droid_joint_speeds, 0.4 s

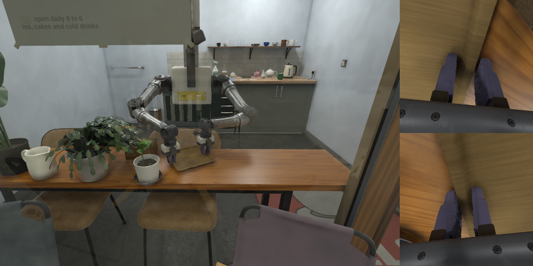R joints 73 20 -92 71 -102 78 -156, 605 -102 19, 0 1 -100, -47 88 1, 17. L joints 59 28 -77 97 63 -91 94, 498 95 19, 0 -1 -100, -47 88 -1, 26. Torso joints 262. Base. Camera 1612 65 601, -93 0 -38, 0 100 -1

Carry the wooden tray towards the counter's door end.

[0.00, 0.00, 0.00, 0.00, 0.00, 0.00, 0.00, 1.00, 0.00, 0.00, 0.00, 0.01, -0.01, 0.01, 0.00, 1.00, 0.000, 0.000, 0.000, 0.000]
